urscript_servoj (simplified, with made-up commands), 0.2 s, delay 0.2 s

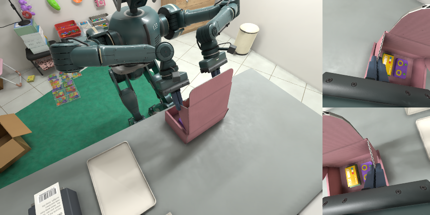R joints 122 30 -107 104 -97 75 79, 533 -106 174, 56 -4 -83, -9 -100 -1, 2. L joints 114 32 -97 104 -102 81 76, 535 105 174, 56 2 -83, 5 -100 1, 2. Torso joints 248. Base. Camera 807 -372 661, -51 34 -79, 57 82 -2
right: servoj([2.1311, 0.5284, -1.8634, 1.8116, -1.6906, 1.3134, 1.3869])
right: rq_move(251)
left: servoj([1.9947, 0.5622, -1.6954, 1.8095, -1.7744, 1.4156, 1.3231])
left: rq_move(251)
set_torso([0.248])
set_base([0.000, 0.000, 0.0000])

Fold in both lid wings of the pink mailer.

right: servoj([2.1121, 0.5726, -1.9743, 2.1576, -2.1840, 1.3129, 1.8034])
right: rq_move(255)
left: servoj([1.9504, 0.6384, -1.8049, 2.1639, -2.2406, 1.3972, 1.6780])
left: rq_move(255)
set_base([0.000, 0.000, 0.0004])
